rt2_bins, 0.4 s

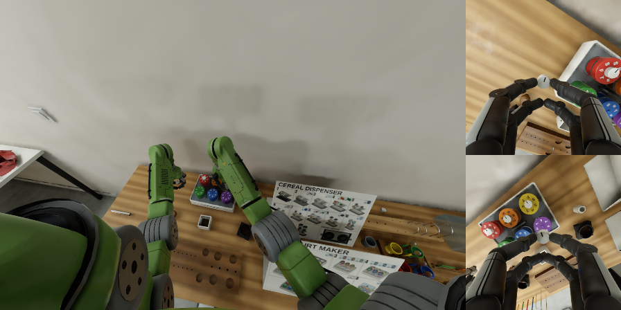R 459 110 226, -1 -1 -100, -56 -83 2, 17, tips 18 -17 147, 18 17 146, -18 7 143, -18 -8 144. L 463 367 145, 0 0 -100, 43 -90 0, 17, tips 18 16 146, 18 -17 146, -18 -6 143, -18 8 143. Base. Camera 109 14 878, 63 10 -77, 16 -99 0

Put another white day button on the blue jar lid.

0 118 163 94 128 128 153 250 128 128 128 128 128 128 128 128 128 128 128 128 128 128 128 128 128 128 250 128 128 128 128 128 128 128 128 128 128 128 128 128 128 128
